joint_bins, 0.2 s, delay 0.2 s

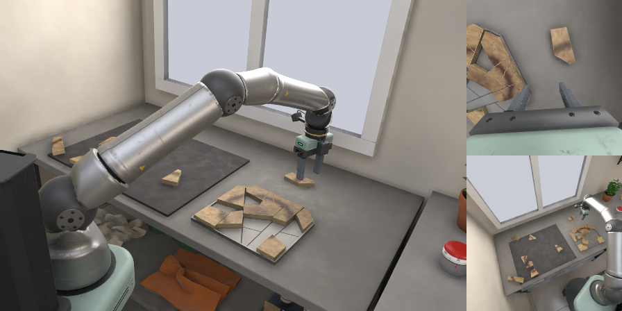R joints 51 54 18 58 -15 71 -85, 535 -458 92, 0 0 -100, 77 -64 -1, 61. Torso joints 531. Base. Camera -553 -440 685, 87 17 -46, 22 -97 6

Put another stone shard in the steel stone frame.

117 152 130 86 124 147 107 141 128 128 128 128
